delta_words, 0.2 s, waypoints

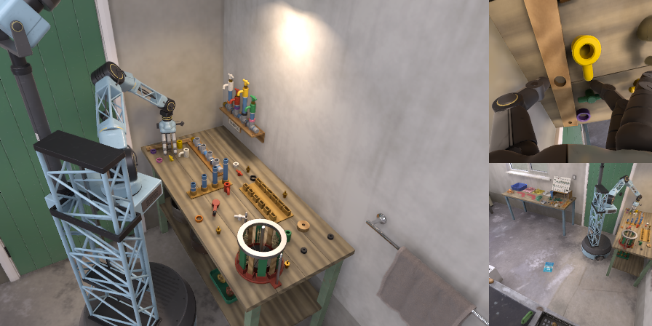R -419 1265 1882, -2 100 -2, 25 -1 -97, 76, tips 0 -52 176, 30 123 158, 0 48 178, -30 125 156. Base. Camera 1291, 3 59 80, 100 -5 0

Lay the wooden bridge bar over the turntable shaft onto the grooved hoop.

R left 10 up 1 away 2 tipnear 1 ccw 5 tipleft 2 close 8t500501500i500502498m500491489r500500500 B500500500
